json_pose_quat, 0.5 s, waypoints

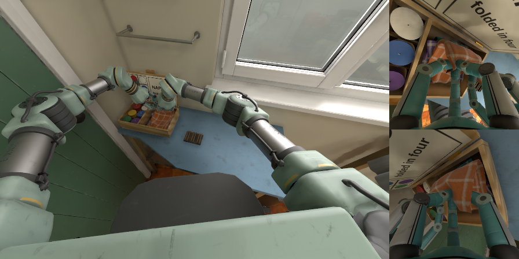R 666 111 114, 42 30 -86, -87 -11 -47, 1, tips 0 -9 144, 7 5 144, -8 1 143. L 688 172 112, 20 -39 -90, 60 -67 43, 3, tips 0 10 145, 8 -4 145, -9 -2 145. Base. Head -6 52. Camera 103 -6 618, 61 -6 -79, -10 -100 0
{"right": {"position": [0.666, 0.111, 0.114], "rotation": [0.258, -0.742, 0.614, -0.072], "gripper": 0.001, "thumb": [0.000, -0.009, 0.144], "index": [0.007, 0.005, 0.144], "middle": [-0.008, 0.001, 0.143]}, "left": {"position": [0.688, 0.172, 0.112], "rotation": [0.222, 0.915, 0.337, 0.029], "gripper": 0.003, "thumb": [0.000, 0.010, 0.145], "index": [0.008, -0.004, 0.145], "middle": [-0.009, -0.002, 0.145]}, "base": [0.000, 0.000, 0.000], "head": [-0.100, 0.902]}

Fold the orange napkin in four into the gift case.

{"right": {"position": [0.632, 0.131, 0.092], "rotation": [0.188, -0.757, 0.626, -0.023], "gripper": 0.000, "thumb": [0.000, 0.000, 0.138], "index": [-0.007, -0.004, 0.134], "middle": [0.007, -0.004, 0.134]}, "left": {"position": [0.653, 0.191, 0.094], "rotation": [0.166, 0.925, 0.341, -0.018], "gripper": 0.000, "thumb": [0.000, 0.007, 0.143], "index": [0.001, -0.001, 0.142], "middle": [-0.003, -0.001, 0.141]}}
